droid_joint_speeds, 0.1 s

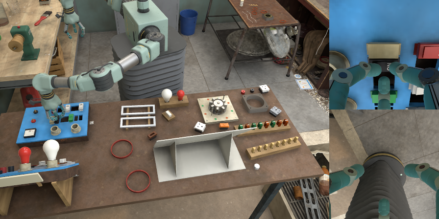R joints 108 60 -93 122 -116 119 -1, 389 -291 1004, -1 -1 -100, -91 -40 2, 66, tips 0 -41 147, 36 20 147, -35 20 147. L joints 91 32 -98 64 -117 100 -73, 620 258 878, 1 0 -100, 26 -97 0, 15, tips 0 17 147, 12 -7 145, -13 -7 147. Torso joints 320. Base. Camera 477 1308 1903, -28 -62 -73, -91 40 1

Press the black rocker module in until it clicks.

[0.00, -0.01, 0.00, -0.01, 0.00, 0.00, 0.00, 0.53, 0.000, 0.000, 0.000, 0.000, 0.000, 0.000, 0.000, 0.000, 0.000, 0.00, -0.01, 0.00, -0.03, 0.01, 0.00, -0.02, 0.83, 0.000, 0.000, 0.000, 0.013, -0.012, 0.005, 0.000, 0.000, 0.000, 0.000, 0.000, 0.000, 0.00]
